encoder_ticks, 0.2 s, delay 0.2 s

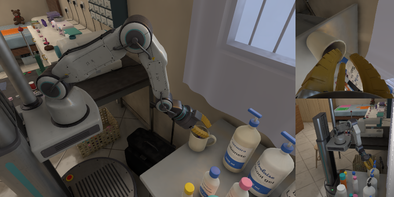R joints 39 55 113 -37 60, 499 -360 852, 58 -48 -66, 76 3 65, 26. Torso joints 501. Camera 13 -624 1435, 45 64 -62, 81 -59 -2
2495,2670,3339,1628,2729,26,501

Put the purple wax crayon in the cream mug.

2495,2533,3289,1915,2729,66,501
